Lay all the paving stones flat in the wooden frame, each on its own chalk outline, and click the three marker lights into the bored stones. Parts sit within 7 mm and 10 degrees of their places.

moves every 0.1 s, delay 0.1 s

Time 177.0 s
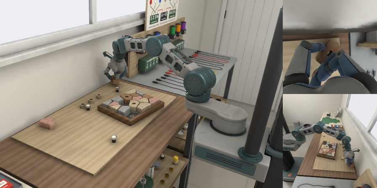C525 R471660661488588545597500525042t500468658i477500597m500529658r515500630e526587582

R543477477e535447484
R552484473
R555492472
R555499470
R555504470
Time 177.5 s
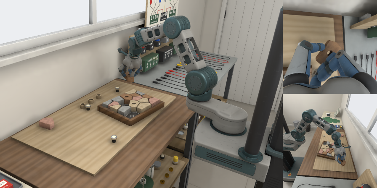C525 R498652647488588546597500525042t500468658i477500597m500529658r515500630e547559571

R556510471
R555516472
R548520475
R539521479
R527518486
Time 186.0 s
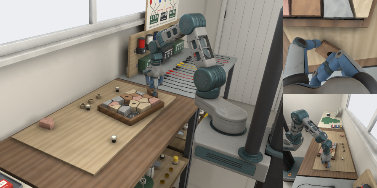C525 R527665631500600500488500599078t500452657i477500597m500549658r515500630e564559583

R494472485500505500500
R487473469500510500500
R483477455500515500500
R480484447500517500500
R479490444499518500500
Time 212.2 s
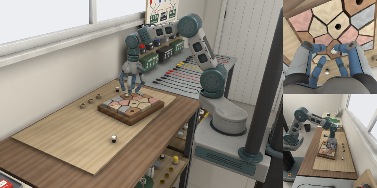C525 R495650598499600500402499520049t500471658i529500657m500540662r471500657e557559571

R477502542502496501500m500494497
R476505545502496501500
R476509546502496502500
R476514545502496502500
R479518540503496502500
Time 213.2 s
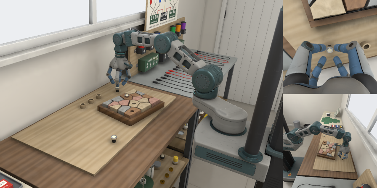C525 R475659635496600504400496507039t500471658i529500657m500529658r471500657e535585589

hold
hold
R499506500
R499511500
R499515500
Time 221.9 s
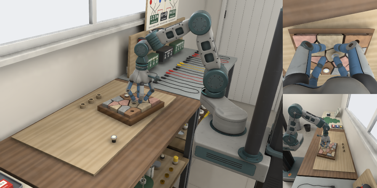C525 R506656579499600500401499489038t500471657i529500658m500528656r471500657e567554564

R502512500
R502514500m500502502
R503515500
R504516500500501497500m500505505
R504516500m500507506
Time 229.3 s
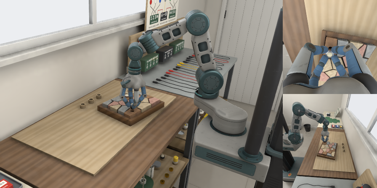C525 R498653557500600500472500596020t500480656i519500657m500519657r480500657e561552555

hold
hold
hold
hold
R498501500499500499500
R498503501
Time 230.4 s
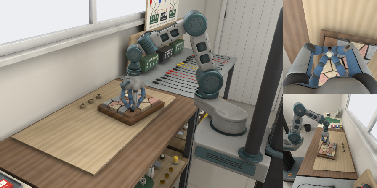C525 R498656558501600499472501596020t500480656i519500657m500519657r480500657e559553555

R500505500
R500505500
R500505500
R500506500
R500507500
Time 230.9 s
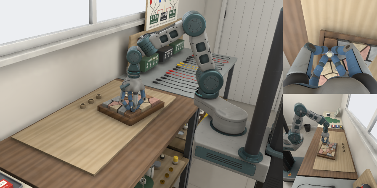C525 R498658558501600499472501596020t500480656i519500657m500519657r480500656e558553555

R500508500
R500507499
hold
R500506500499500500500
hold
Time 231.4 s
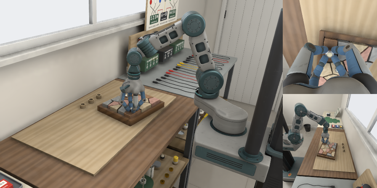C525 R498660558500600500472501596020t500480656i519500657m500519657r480500656e557554555

Rt500517492m500472484
R500505499t500513494i479500488m500479488r521500488
R500503499t500504498i493500497m500493497r507500497
R500500499t500499500i501500500m500501500r499500500
R500499500t500497500i503500500m500503500r497500500
R500497500t500495500i505500500m500505500r495500500
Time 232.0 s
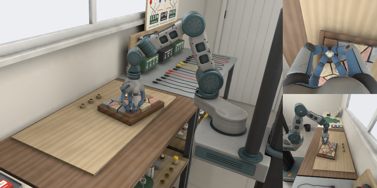C525 R498660558500600499472501596023t500479657i520500657m500520657r479500657e557554555

R500492500t500493500i508500500m500508500r494500500
R500488500
R501488500t500497501
R503490501
R507494502
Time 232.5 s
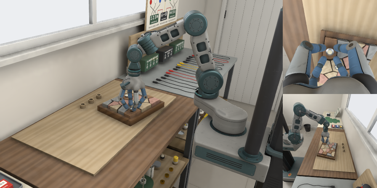C525 R498655557500600499472501596039t500471657i529500657m500529657r472500657e560553555

R512498503501500500500
R513500504
R512501503
R508502502
R504501501
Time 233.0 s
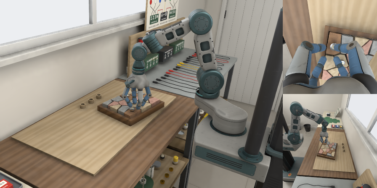C525 R504654559500600500472501596040t500471658i529500657m500529657r472500657e565551556

hold
hold
hold
R501501500
R502502501
R501503501
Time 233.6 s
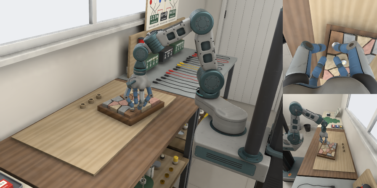C525 R505655559500600499472501596040t500471658i529500657m500529657r472500657e566551556

R500505500
R500507499
R500509499
R501511500i501500501
R501513499
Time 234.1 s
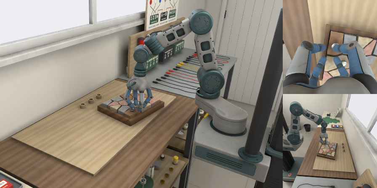C525 R504657559499600500472500596040t500471658i526500655m500529657r472500657e565551556

R502514499i505500504
R503515499i507500505
R504515500i509500507
R504512500i510500507
R505512500i512500508
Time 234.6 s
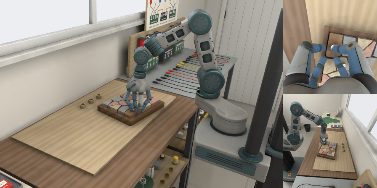C525 R503658559497600499472500596040t500471658i523500654m500529657r472500657e564552556

R505512500501500496500i513500508
Ri515500508
Ri516500508
R504512500i517500508
R504502500i518500508
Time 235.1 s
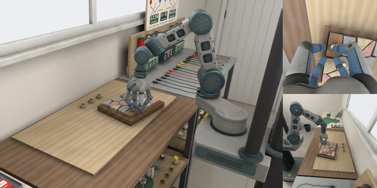C525 R504658559496600500473499596040t500471658i524500656m500529657r472500657e565551556

R504491500i519500508
R501479499i517500506
R500472499i504500500e511498501
R500480500i492500496
Ri489500495
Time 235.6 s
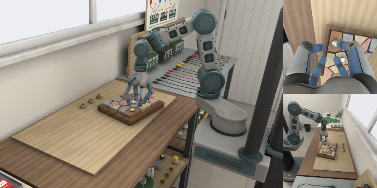C525 R505649559500600500472500596040t500471658i540500662m500529657r472500657e568551556

R499500500i491500496
hold
R501498500t500494500i504500499m500506500r493500500
R505492498t500482500i517500500m500518501r481500501
R511484495t500472500i529500500m500529501r471500501
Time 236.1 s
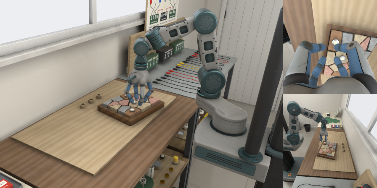C525 R505647559500600500472500596053t500464658i535500658m500535658r465500657e570550556

R521474491t500465500i536500500m500535500r464500500
R526466489t500463499i538500499m500538499r461500499
R522457490t500467500i538500499m500538499r462500499
R514454494
R507469497t500488499r486500499
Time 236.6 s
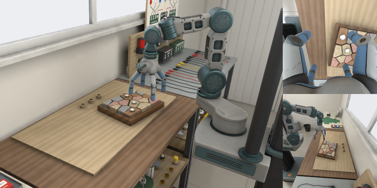C525 R515630554499600500472500596152t500414658i585500658m500585659r415500658e584548555

hold
hold
Rt500499500
hold
hold
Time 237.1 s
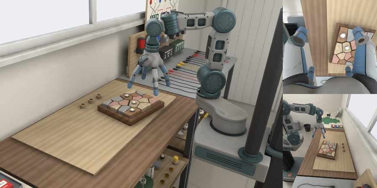C525 R516625554500600500472500596161t500406657i594500657m500594657r407500657e587548555

hold
hold
hold
hold
hold
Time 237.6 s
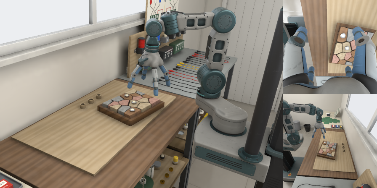C525 R516625554500600500472500596161t500406657i594500657m500594657r407500657e587548555

hold
hold
hold
hold
hold
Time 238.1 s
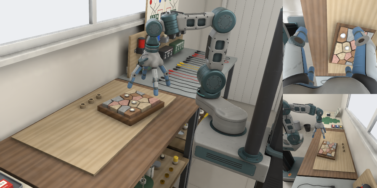C525 R516625554500600500472500596161t500406657i594500657m500594657r407500657e587548555

done
